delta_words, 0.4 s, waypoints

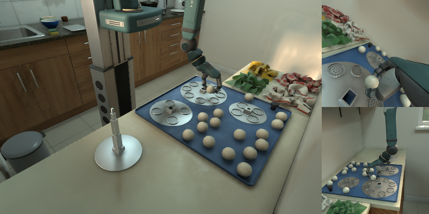R 256 434 761, 13 99 2, 78 -9 -62, 33, tips 15 20 124, 21 69 125, 4 67 125. Base. Camera 494, 2 59 81, 100 -3 0

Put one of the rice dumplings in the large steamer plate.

R left 39 up 4 away 93 ccw 8 close 15t500503500i500498499m500499500 B500500500
